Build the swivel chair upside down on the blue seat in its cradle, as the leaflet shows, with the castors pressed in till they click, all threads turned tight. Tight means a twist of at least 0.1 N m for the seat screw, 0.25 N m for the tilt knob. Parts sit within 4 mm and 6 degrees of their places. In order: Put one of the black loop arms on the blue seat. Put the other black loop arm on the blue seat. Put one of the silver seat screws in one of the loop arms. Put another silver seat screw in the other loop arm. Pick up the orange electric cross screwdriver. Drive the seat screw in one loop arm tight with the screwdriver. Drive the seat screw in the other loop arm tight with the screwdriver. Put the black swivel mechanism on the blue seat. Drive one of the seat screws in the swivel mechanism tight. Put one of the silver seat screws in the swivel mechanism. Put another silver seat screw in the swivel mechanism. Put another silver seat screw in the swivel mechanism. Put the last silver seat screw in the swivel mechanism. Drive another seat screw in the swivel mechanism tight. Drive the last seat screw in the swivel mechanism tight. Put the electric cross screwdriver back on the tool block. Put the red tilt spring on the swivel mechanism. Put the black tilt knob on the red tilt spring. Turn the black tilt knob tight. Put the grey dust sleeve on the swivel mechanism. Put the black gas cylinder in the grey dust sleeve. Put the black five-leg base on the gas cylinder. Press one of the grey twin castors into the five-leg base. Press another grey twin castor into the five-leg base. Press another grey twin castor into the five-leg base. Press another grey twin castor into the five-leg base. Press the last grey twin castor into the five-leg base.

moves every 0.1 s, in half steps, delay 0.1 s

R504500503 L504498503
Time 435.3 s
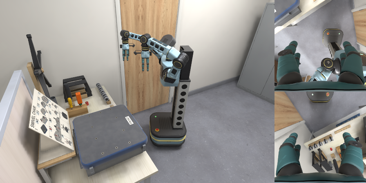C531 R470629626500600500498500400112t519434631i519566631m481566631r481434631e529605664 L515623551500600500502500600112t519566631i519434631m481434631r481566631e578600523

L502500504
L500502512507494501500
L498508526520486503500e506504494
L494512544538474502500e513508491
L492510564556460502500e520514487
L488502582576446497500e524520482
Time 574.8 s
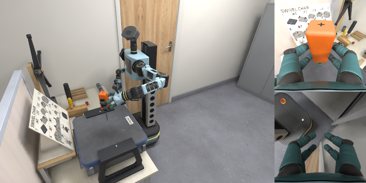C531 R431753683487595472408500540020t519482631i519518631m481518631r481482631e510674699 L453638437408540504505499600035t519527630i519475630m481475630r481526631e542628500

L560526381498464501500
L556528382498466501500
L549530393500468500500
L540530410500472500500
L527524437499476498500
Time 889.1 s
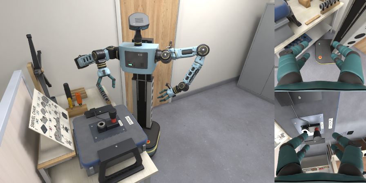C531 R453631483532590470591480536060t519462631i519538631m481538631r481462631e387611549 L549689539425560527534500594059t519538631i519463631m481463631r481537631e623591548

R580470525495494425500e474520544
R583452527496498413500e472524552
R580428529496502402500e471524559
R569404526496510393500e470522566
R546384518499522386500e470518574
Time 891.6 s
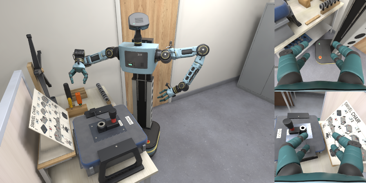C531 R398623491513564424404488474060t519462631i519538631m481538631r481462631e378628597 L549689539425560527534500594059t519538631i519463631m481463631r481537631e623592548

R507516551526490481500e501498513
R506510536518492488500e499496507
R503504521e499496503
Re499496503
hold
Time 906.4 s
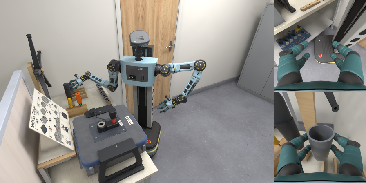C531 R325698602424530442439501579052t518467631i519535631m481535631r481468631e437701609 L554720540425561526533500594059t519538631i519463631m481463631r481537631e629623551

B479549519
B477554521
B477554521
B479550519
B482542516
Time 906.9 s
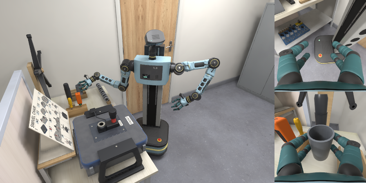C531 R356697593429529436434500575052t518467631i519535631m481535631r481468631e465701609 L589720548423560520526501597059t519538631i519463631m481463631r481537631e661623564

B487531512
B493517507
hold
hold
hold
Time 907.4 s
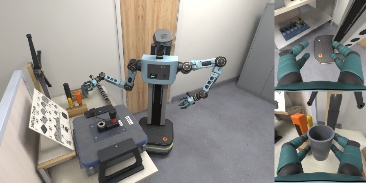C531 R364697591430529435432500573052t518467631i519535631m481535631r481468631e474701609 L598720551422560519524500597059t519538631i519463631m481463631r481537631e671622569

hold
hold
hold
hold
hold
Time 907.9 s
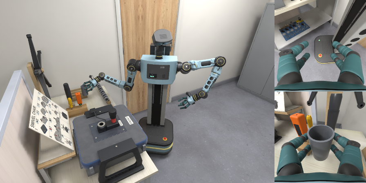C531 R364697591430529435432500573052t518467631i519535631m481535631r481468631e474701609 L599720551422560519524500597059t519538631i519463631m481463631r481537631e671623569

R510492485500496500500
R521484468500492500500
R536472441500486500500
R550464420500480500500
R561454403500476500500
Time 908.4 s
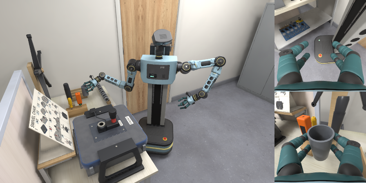C531 R369693583434529431427500569052t518467630i519535631m481535631r481468631e476701608 L599720551422560519524500597059t519538631i519463631m481463631r481537631e671623569

R568450395498472501500
R571448388498472501500
R572448385498470501500
R573448383500470500500
R573448383500470500500
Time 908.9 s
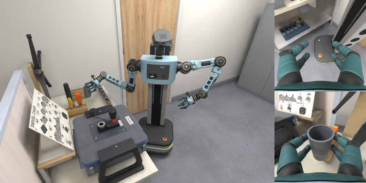C531 R384683560448529420416500554052t518467630i519535631m481535631r481468631e480702605 L599720551422560519524500597059t519538631i519463631m481463631r481537631e671623569

R573448383498470501500
R571450384498470501500
R570450382498470501500
R569452380500470500500
R569454380499468498500
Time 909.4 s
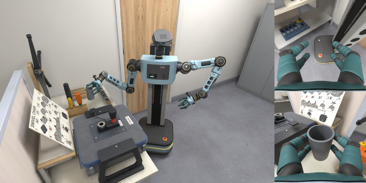C531 R400672533467529410406500535052t518467630i519535631m481535631r481468631e477703601 L599720551422560519524500597059t519538631i519463631m481463631r481537631e671623569

R568454378497470499500
R565456378498470501500e455496452
R566458375498470501500e454492445
R564460376500470500500e451488440
R563462374500470500500e450484438
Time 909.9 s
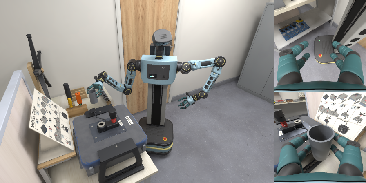C531 R412665510484529406401500516052t518467630i519535631m481535631r481468631e467702591 L599720551422560519524500597059t519538631i519463631m481463631r481537631e671622569

R561464373500472500500
R558468373498472501500
R556472369498472501500
R553474368498472501500
R552478366500470500500
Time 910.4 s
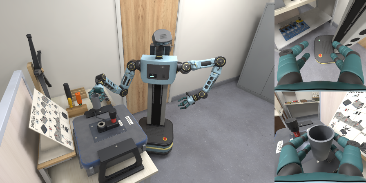C531 R426658480505529404400500495052t518467630i519535631m481535631r481468631e458697577 L599720551422560519524500597059t519538631i519463631m481463631r481537631e671622569

R550482366500470500500
R545488366499470498500
R543494370497470499500
R535502385497470499500
R527510408498470501500
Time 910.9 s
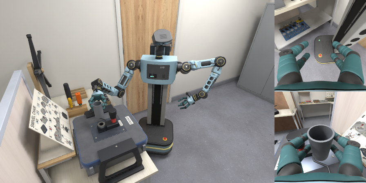C531 R435657455524529407403501475052t518467630i519535631m481535631r481468631e453687559 L599720551422560519524500597059t519538631i519463631m481463631r481537631e671622569

R515514439498476501500
R507514467498482501500
hold
hold
hold
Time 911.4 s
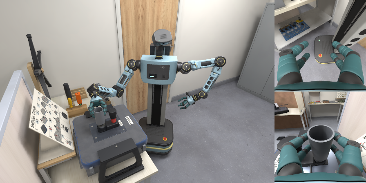C531 R437659447535528411407500463052t518467630i519535631m481535631r481468631e452682553 L599720551422560519524500597059t519538631i519463631m481463631r481537631e671622569

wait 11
R499500503
hold
hold
R501504502503500501500
R504510500504500503500
R504512500505500504500
R504514498504500503500
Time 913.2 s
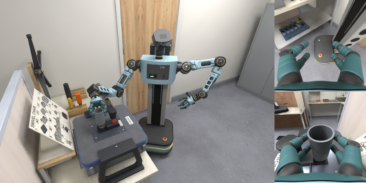C531 R437661447535530411407500463052t518467630i519535631m481535631r481468631e452682553 L599720551422560519524500597059t519538631i519463631m481463631r481537631e671622569

R502512499
R503510501
R501510502
R501508502
R499508503
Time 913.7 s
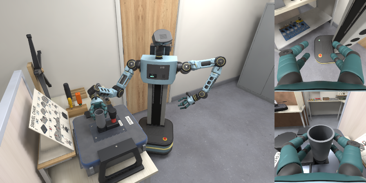C531 R438663447535531411407499463051t518467630i519535631m481535631r481468631e453683553 L599720551422560519524500597059t519538631i519463631m481463631r481537631e671622569

R499510503
R500514500
R498512501
R499510503
R499510503
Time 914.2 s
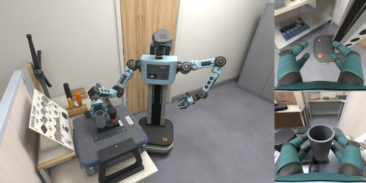C531 R437666446535531412407500463051t518467630i519535631m481535631r481468631e453684554 L599720551422560519524500597059t519538631i519463631m481463631r481537631e671622569

R501508502
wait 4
Rt500511498i500482497m500482497r500516497
Rt500499500i500499500m500499500r500499500
Rt500498500i500502500m500502500r500498500
Rt500496500i500504500m500504500r500496500
Rt500491500i500508500m500508500r500491500
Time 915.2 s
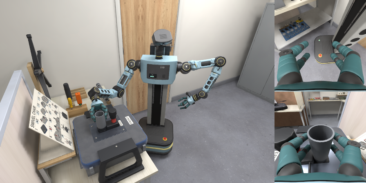C531 R438667446535531412407500463057t518464631i519538631m481538631r481465631e453684554 L599720551422560519524500597059t519538631i519463631m481463631r481537631e671622569

Rt500491500i500508500m500508500r500491500
R499498503t500494500i500504500m500504500r500494500
Rt500499500
Ri500499500
Rm500499500
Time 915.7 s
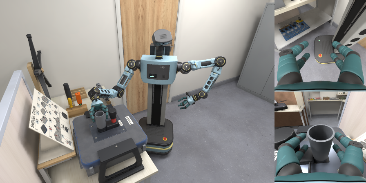C531 R438667446535531412407500463070t518457631i519543631m481543631r481457631e453684554 L599720551422560519524500597059t519538631i519463631m481463631r481537631e671622569

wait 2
R493488520t500497501i500503500m500503500r500497500
R486476537
R479464557r500497500
R473460567t500499500i500501500m500501500
R471456575500504500500
R466454584502510499500
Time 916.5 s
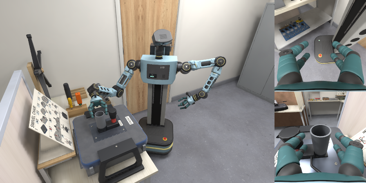C531 R434661455534531411407499464076t518454631i519546631m481546631r481454631e450685559 L599720551422560519524500597059t519538631i519463631m481463631r481537631e671622569

R458454598503520501500e487518548
R450458612503526501500
R441466621500530500500
R437476626500530500500
R432488626502530499500
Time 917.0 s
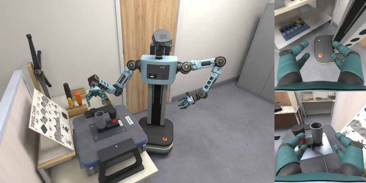C531 R424653476520532407402499479076t518454631i519546631m481546631r481454631e448690571 L599720551422560519524500597059t519538631i519463631m481463631r481537631e671622569

R428496626502528499500
R427504624502528499500
R425510625502526499500
R424516624503526501500
R421520623503526501500
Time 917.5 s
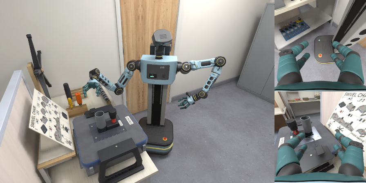C531 R407653504500532405400500500076t518454631i519546631m481546631r481454631e450693583 L599720551422560519524500597059t519538631i519463631m481463631r481537631e671623569

R420524621503526501500
R419528619500526500500
R421530618500524500500
R420534617500524500500
R419536615502524499500
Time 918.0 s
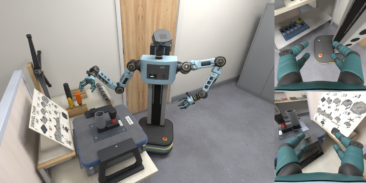C531 R392658526485532406401500516076t518454631i519546631m481546631r481454631e453695591 L599720551422560519524500597059t519538631i519463631m481463631r481537631e671623569

R419538615502524499500
R417540614502524499500
R417542614500524500500
R417544611500526500500
R417546611500526500500
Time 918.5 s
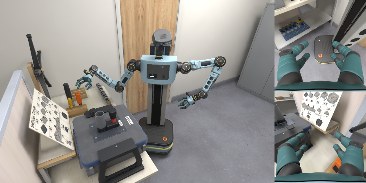C531 R375666549470532410405500532076t518454631i519546631m481546631r481454631e452695597 L599720551422560519524500597059t519538631i519463631m481463631r481537631e671623569

R416548610502526499500
R415550608500526500500
R414552606501526502500
R414554604501528502500
R413554600501530502500
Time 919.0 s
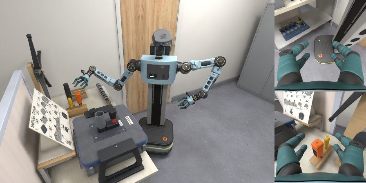C531 R358676571455532416412500547076t518454631i519546631m481546631r481454631e448691602 L598720551422560519524500597059t519538631i519463631m481463631r481537631e671623569

R415554594500532500500
R424552578500532500500
R436544558500532500500
R456532533500528500500
R474520514500522500500
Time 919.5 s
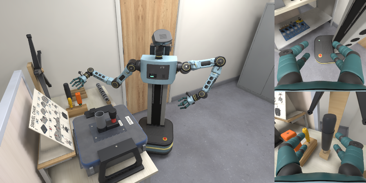C531 R341686588440531427423501564076t518454631i519546631m481546631r481454631e445688604 L598720551422560519524500597059t519538631i519463631m481463631r481537631e671623569

R487512505
hold
hold
hold
hold
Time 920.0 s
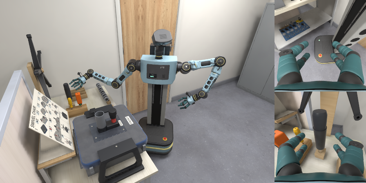C531 R339688589434531431428501569076t518454631i519546631m481546631r481454631e445689603 L598720551422560519524500597059t519538631i519463631m481463631r481537631e671623569

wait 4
R502500499
hold
hold
R490508485
R478518473501500502500
R471524463
R469526464
R470524466
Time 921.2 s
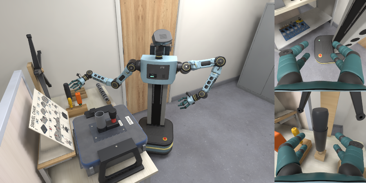C531 R335692584434531431428500569076t518454631i519546631m481546631r481454631e443688601 L598720551422560519524500597059t519538631i519463631m481463631r481537631e671623569

R472522470
R477520474
R480518479
R483514482
R487510484
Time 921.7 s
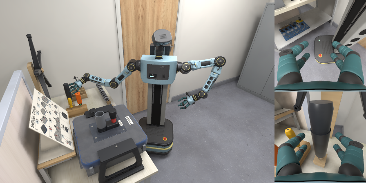C531 R330696579434531431428500569076t518454631i519546631m481546631r481454631e440685598 L598720551422560519524500597059t519538631i519463631m481463631r481537631e671623569

R492506489
R495502496
hold
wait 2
Rt500511500i500489500m500489500r500512500
Rm500488500
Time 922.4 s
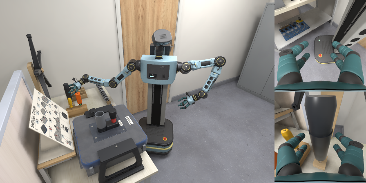C531 R328697577434531431428500569072t518456631i519544631m481544631r481456631e439684598 L598720551422560519524500597059t519538631i519463631m481463631r481537631e671623569

Rt500511500i500489500m500489500r500512500
Rt500512500i500488500m500488500r500512500
Rt500503499i500496499m500496499r500504499
Rt500513497i500481496m500480496r500519496
Rt500522493i500466488m500466488r500533488
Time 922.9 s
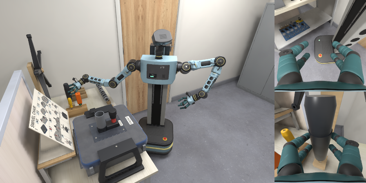C531 R328697577434531431428500569046t518469631i519532631m481532631r481469631e439684598 L598720551422560519524500597059t519538631i519463631m481463631r481537631e671623569

Rt500529489i500457479m500456479r500543479
Ri500458480
hold
Rr500541480
Ri500459480
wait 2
R502486499
R502474499
R500452500
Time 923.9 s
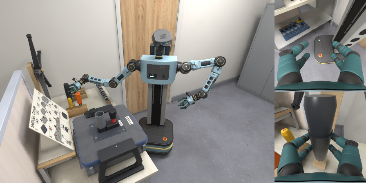C531 R328697577434532432428500569041t518472630i519529631m481529631r481472630e439684598 L598720551422560519524500597059t519538631i519463631m481463631r481537631e671623569

R503432501
R505414502499502503500
R504402500
R504386495496506505500
R508372489494510506500
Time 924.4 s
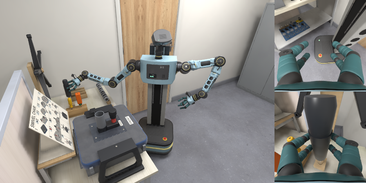C531 R328683577434532432429500570041t518472630i519529631m481529631r481472630e437683599 L598720551422560519524500597059t519538631i519463631m481463631r481537631e671623569

R516362475493514508500
R523358462493516508500t500526491m500458480
R532362446491518509500
R539368433491516509500
R547380419493514508500
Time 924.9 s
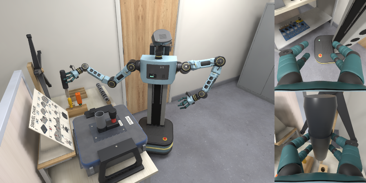C531 R331656570425526439437500577041t518472630i519529631m481529631r481472630e437682595 L598720551423560519524500597059t519538631i519463631m481463631r481537631e671623569

R553390409493512508500
R563402402495510507500
R569412396495510507500
R575424391
R578432389497504506500
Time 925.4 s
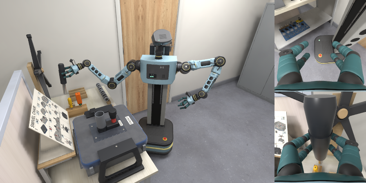C531 R343635548418520446445500583041t518472630i519529631m481529631r481472630e436682589 L598720551423560519524500597059t519538631i519463631m481463631r481537631e671623569

R583440389497502504500
R585444389497502504500
R588450390
R592454388
R594458389498496501500e484474467
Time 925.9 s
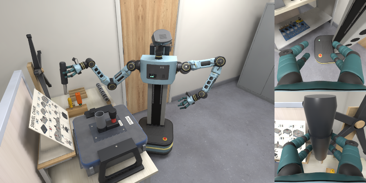C531 R358626527417519447446500584041t518472630i519529631m481529631r481472630e434679582 L598720551423560519524500597059t519538631i519463631m481463631r481537631e671623569

R595460391e482468467
R596464393500494500500e482464462
R597466394500492500500e484462454
R600468395502492499500e488460445
R603470396502490499500e495460437
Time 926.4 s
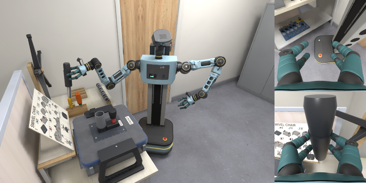C531 R377619504418519445444500583041t518472630i519529631m481529631r481472630e431672573 L598720551422560519524500597059t519538631i519463631m481463631r481537631e671622569

R604472398502490499500e504460427
R605472399501490497500e513464420
R606472401501488497500e524466414
R607472400503488496500e534466408
R610472401503486496500e542468411
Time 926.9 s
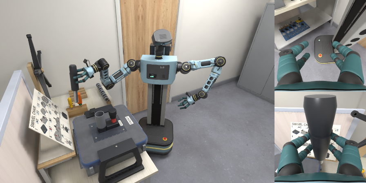C531 R400614480423522441439500579041t518472630i519529631m481529631r481472630e434664556 L598720551422560519524500597059t519538631i519463631m481463631r481537631e671622569

R611474403503484496500e549466414
R613474406503484496500e553466418
R614474408503482496500
R615474410504480495500
R612476413504478495500
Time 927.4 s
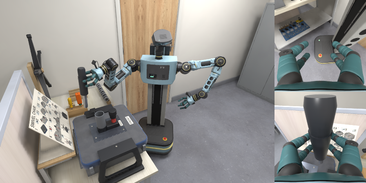C531 R420611462429526434432500573041t518472630i519529631m481529631r481472630e445657539 L598720551422560519524500597059t519538631i519463631m481463631r481537631e671622569

R601478426504476495500
R585484440504476495500
R559490461504478495500
R534494479504482495500
R515496494e502496499
